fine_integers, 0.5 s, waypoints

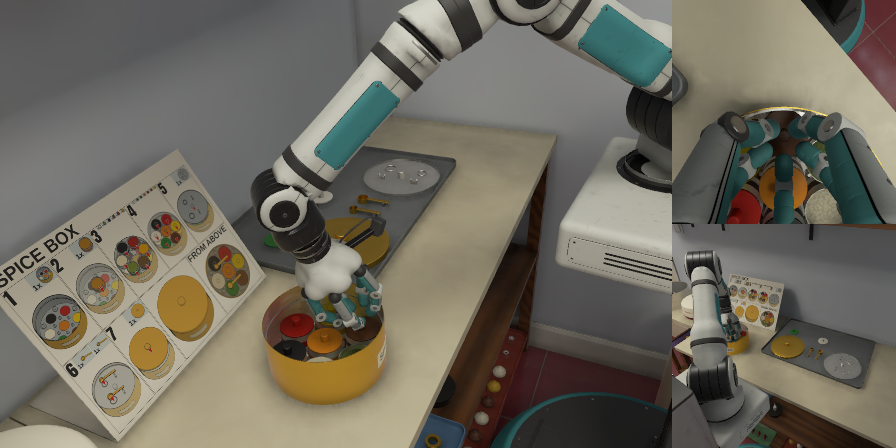R 421 365 85, -23 -31 -92, -5 95 -31, 23, tips 0 -20 147, 19 -7 147, 12 16 147, -12 16 146, -18 -6 146. Base. Camera 1 960 708, 51 -68 -53, -83 -55 -9
42117,36503,8521,184,-28720,4654,2336,0,-2003,14697,1942,-659,14683,1161,1564,14652,-1156,1573,14639,-1841,-587,14607,0,0,0

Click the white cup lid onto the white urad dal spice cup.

45810,34664,13215,-93,-29036,3778,2327,0,-1975,14719,1842,-659,14683,1161,1581,14650,-1173,1577,14637,-1841,-628,14612,-6,7,1
